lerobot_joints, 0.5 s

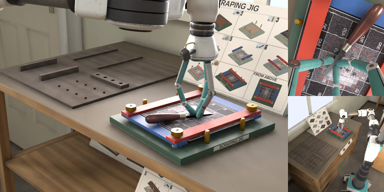R joints 73 84 -80 107 87 -83 -36, 457 -534 50, -2 2 -100, 52 85 1, 5, tips 0 -12 199, 2 6 198, -8 5 198. Torso joints 374. Base. Camera -529 -984 508, 80 49 -36, 52 -85 0
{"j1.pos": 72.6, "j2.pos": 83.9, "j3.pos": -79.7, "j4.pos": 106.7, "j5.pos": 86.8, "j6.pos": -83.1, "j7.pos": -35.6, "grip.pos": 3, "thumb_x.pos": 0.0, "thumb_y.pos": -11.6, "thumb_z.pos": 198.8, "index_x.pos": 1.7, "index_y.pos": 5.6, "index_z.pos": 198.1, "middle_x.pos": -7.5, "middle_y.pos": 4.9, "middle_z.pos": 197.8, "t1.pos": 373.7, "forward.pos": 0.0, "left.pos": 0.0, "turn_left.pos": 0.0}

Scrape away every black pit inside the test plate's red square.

{"j1.pos": 71.0, "j2.pos": 79.7, "j3.pos": -77.6, "j4.pos": 108.5, "j5.pos": 84.9, "j6.pos": -85.1, "j7.pos": -50.1, "grip.pos": 0, "thumb_x.pos": 0.0, "thumb_y.pos": -6.0, "thumb_z.pos": 197.6, "index_x.pos": -2.6, "index_y.pos": -1.4, "index_z.pos": 195.9, "middle_x.pos": -2.2, "middle_y.pos": 1.7, "middle_z.pos": 196.6, "t1.pos": 373.5, "forward.pos": -0.3, "left.pos": -0.1, "turn_left.pos": -0.1}
